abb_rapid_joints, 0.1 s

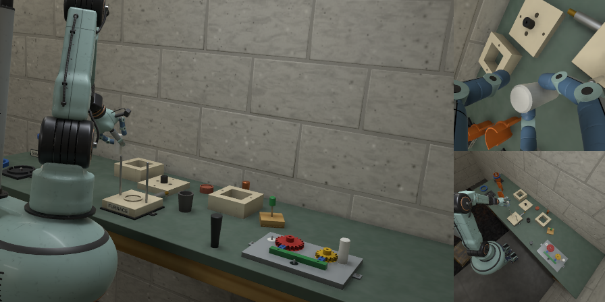R joints -43 17 122 -93 31 -58, 456 281 226, 69 2 -72, -72 -2 -69, 35, tips 0 -33 147, 20 9 147, -19 9 147. Torso joints 289. Base. Camera -798 -892 606, 84 49 -23, 51 -86 7
MoveAbsJ [-43.2,17.4,122.0,-92.8,31.0,-57.5], vmax, fine, tool0;
g_MoveTo 34.9;
Set_thumb [0.0,-33.4,146.8];
Set_index [19.6,9.2,147.2];
Set_middle [-19.1,9.3,146.7];
Set_torso [289.4];
Set_base [0.0,0.0,0.0];

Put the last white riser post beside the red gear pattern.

MoveAbsJ [-38.9,13.5,123.7,-89.1,31.2,-61.3], vmax, fine, tool0;
g_MoveTo 20.4;
Set_thumb [0.0,-33.2,146.8];
Set_index [8.3,7.9,143.0];
Set_middle [-8.5,8.1,143.2];
